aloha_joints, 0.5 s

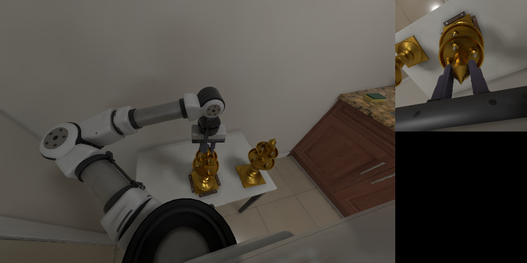R joints -46 95 73 138 74 97 99, 522 -128 314, 0 -1 -100, 22 97 -1, 27. Torso joints 678. Base. Head -14 48. Camera 246 -20 748, 65 -16 -74, -25 -97 0
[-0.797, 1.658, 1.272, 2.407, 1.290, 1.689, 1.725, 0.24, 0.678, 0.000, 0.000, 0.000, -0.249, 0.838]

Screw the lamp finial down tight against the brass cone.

[-0.788, 1.605, 1.254, 2.410, 1.310, 1.736, 2.683, 0.38, 0.679, 0.000, 0.000, 0.000, -0.250, 0.839]
